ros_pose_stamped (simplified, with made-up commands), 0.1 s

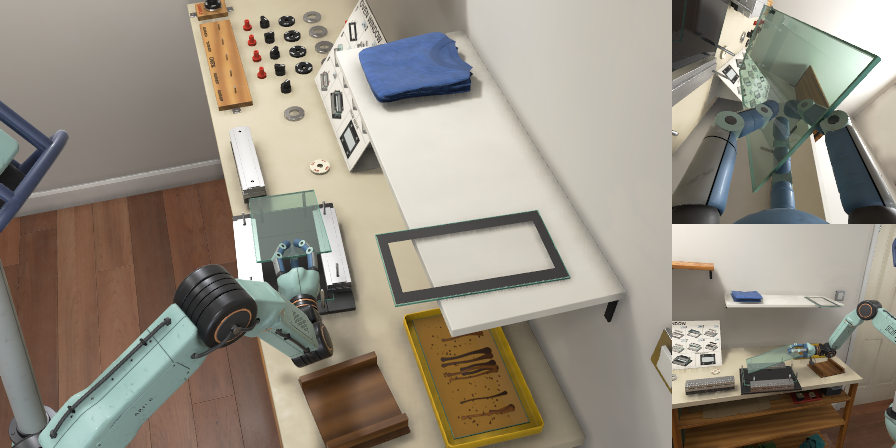R 452 489 188, 6 100 2, -1 -2 100, 8, tips 0 -14 149, 10 2 147, -11 2 147. Base. Camera 320 -660 1491, 13 67 -73, 97 -23 -3
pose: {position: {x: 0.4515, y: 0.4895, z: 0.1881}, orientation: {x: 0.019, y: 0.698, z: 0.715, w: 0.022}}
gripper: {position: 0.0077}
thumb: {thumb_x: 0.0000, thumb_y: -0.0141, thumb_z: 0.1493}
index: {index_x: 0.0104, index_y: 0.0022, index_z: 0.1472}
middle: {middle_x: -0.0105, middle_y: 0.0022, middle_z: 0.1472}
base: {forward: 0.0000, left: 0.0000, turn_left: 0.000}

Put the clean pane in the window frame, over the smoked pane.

pose: {position: {x: 0.4520, y: 0.4926, z: 0.1833}, orientation: {x: 0.018, y: 0.693, z: 0.721, w: 0.022}}
gripper: {position: 0.0000}
thumb: {thumb_x: 0.0000, thumb_y: -0.0015, thumb_z: 0.1443}
index: {index_x: 0.0091, index_y: -0.0070, index_z: 0.1436}
middle: {middle_x: -0.0093, middle_y: -0.0069, middle_z: 0.1436}
base: {forward: -0.0001, left: -0.0001, turn_left: 0.000}
